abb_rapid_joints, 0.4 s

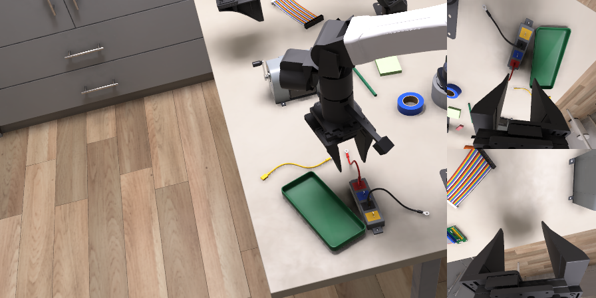R joints 0 27 72 83 88 -3, 398 -297 117, -4 3 -100, -5 100 3, 75. L joints 26 -4 112 73 90 -48, 273 234 107, -1 1 -100, 96 29 0, 46. Camera 399 979 971, 9 -69 -72, -98 5 -18
T_ROB_R: MoveAbsJ [0.0,27.3,72.0,83.3,88.2,-2.9], vmax, fine, tool0;
T_ROB_R: g_MoveTo 75.0;
T_ROB_L: MoveAbsJ [25.7,-4.2,112.0,72.7,90.2,-47.7], vmax, fine, tool0;
T_ROB_L: g_MoveTo 46.1;

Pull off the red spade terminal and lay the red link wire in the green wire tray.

T_ROB_L: MoveAbsJ [31.3,-7.5,122.4,65.1,90.5,-52.3], vmax, fine, tool0;
